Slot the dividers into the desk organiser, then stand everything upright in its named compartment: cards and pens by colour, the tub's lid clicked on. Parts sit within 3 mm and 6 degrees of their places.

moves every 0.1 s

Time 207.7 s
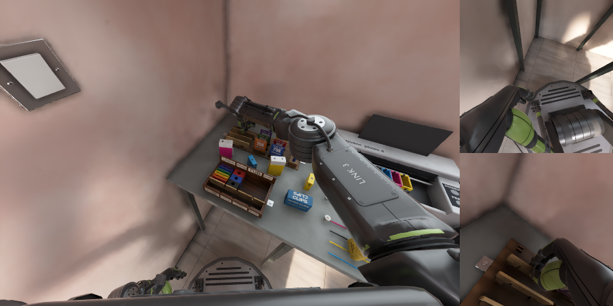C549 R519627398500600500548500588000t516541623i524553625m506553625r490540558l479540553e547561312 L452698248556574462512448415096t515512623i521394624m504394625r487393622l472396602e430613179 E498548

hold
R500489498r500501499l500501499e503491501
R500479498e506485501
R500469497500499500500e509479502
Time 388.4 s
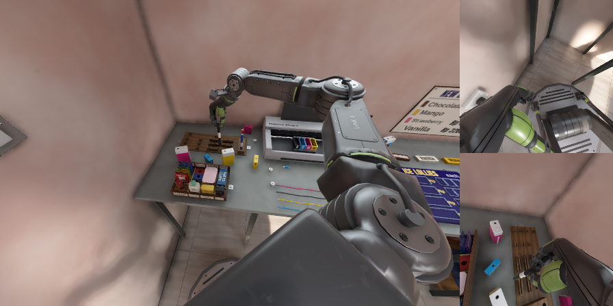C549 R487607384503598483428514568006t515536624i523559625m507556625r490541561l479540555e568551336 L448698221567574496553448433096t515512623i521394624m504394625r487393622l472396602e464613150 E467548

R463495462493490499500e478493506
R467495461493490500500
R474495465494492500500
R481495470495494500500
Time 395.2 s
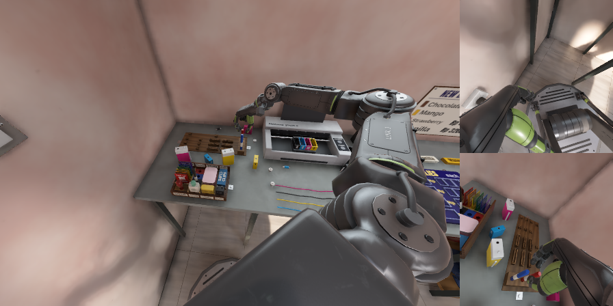C549 R517615387500600500411500546021t514529625i524564625m507565625r490540566l478539560e590553325 L448698221567574496553448433096t515512623i521394624m504394625r487393622l472396602e464613150 E467548

hold
hold
hold
R499499499
R498499499
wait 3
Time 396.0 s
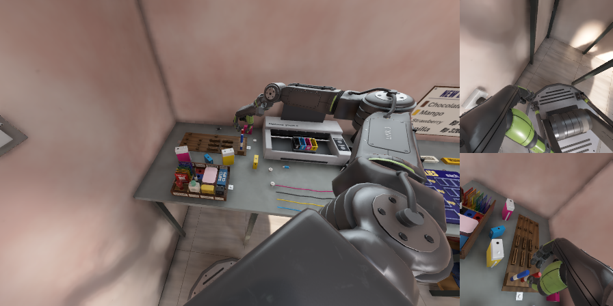C549 R517615387500600500411500546021t514529625i524564625m507565625r490540566l478539560e590553325 L448698221567574496553448433096t515512623i521394624m504394625r487393622l472396602e464613150 E467548

R499507499500500499500
R499515499
R500518499
R500517499t501506500i500495500m500495500
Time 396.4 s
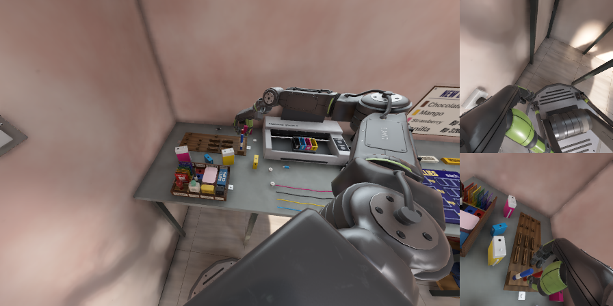C549 R517620387500600500411500546021t514529625i524564625m507565625r490540566l478539560e589555325 L448698221567574496553448433096t515512623i521394624m504394625r487393622l472396602e464613150 E467548

R499513500
R499510499t500506500i500495500m500495500
Rt500503499i500499500m500499500
R499501499t500505498i500498499m499498499r500500498l501500498
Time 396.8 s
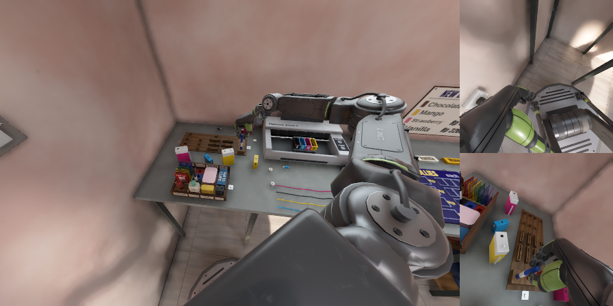C549 R517625387500600500411500546009t515535625i524559625m507560625r490540566l478539560e588556326 L448698221567574496553448433096t515512623i521394624m504394625r487393622l472396602e464613150 E467548

Rt500503499i500499500r499500500l501500500
Rt500504499i500498499r500500498l500500498
Rr500501498l500500498
Rr500500497
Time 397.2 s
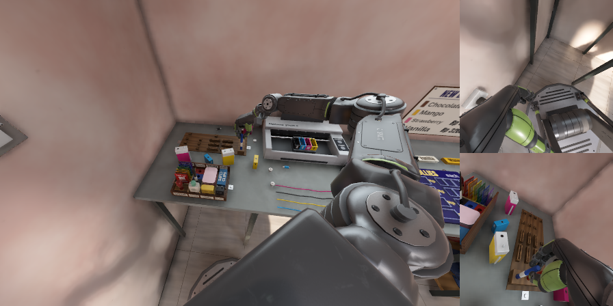C549 R517626387500600500411500546006t515537624i524558625m506559625r490540564l479539558e588556326 L448698221567574496553448433096t515512623i521394624m504394625r487393622l472396602e464613150 E467548

R500497499r500501498l500501498
R500490499r500501498
R499481500
R498472500l501500499
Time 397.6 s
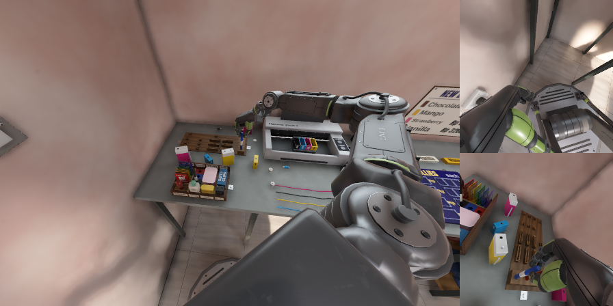C549 R517622387500600500411500546006t515538624i524558625m506559625r490541561l478540556e589555325 L448698221567574496553448433096t515512623i521394624m504394625r487393622l472396602e464613150 E467548

R498466499
R495463496499500499500
R490463493498500499500e497487501
R481466489497499499500
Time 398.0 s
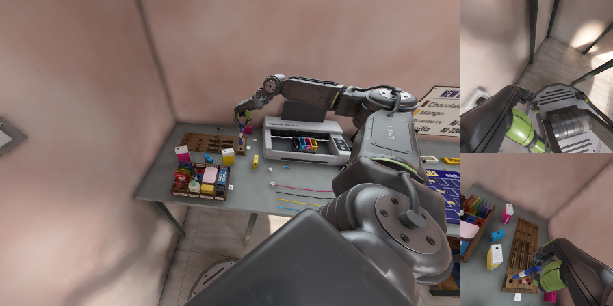C549 R515607386501600499411501546006t515538624i524558625m506559625r490541561l479540555e590551325 L448698221567574496553448433096t515512623i521394624m504394625r487393622l472396602e464613150 E467548

R474469484495499498500
R465477479493500498500
R460487477492500497500
R456494475491500497500
